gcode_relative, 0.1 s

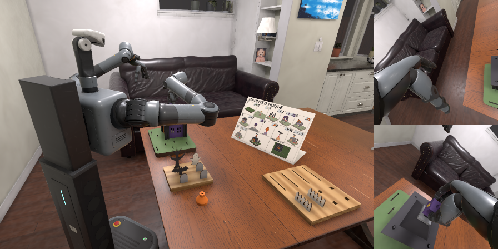R 562 -83 234, 1 4 -100, 70 71 4, 30, tips 17 23 123, 26 70 125, 6 69 124, -14 43 57. L 582 167 371, 0 0 -100, -100 0 0, 96, tips 17 13 122, 29 -106 123, 6 -107 125, -18 -107 121. Base. Camera -508 -747 673, 81 42 -42, 46 -89 1

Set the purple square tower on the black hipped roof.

T1 G91 G1 X-0.5 Y-1.4 Z0.2 A-0.4 B-0.2 C0.3 S15.1
